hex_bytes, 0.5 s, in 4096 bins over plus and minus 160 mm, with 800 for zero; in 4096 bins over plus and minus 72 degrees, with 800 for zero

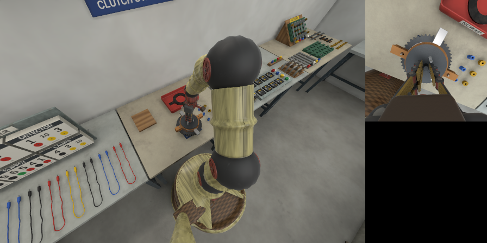R 51 755 495, 0 100 -1, 47 1 88, 20. Camera 880, 0 85 53, 100 0 0

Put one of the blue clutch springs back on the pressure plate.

7FE80A6EF800800800C95
